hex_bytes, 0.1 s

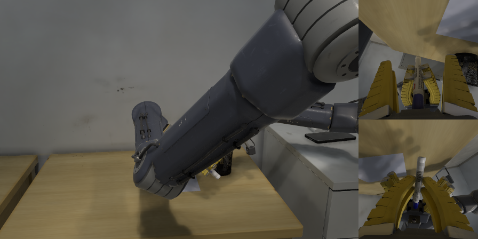R 71 435 962, -65 69 -33, 14 -32 -94, 13. L 82 449 959, 75 65 -11, -15 33 93, 110. Camera 1275, 0 29 96, 100 0 0

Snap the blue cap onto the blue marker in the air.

800800800800800800FB07EE80672C7FB7FC7DE5D1
